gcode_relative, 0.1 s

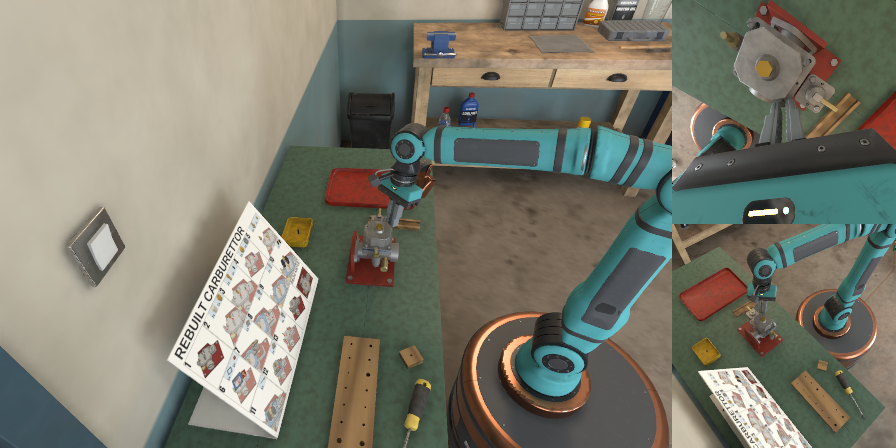R 570 25 126, 10 18 -98, 87 -48 0, 8. Camera 338 846 871, 33 -67 -66, -91 -41 -4

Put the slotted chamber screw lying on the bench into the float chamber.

G91 G1 X0.0 Y0.0 Z0.0 A0.0 B0.0 C0.0 S5.3
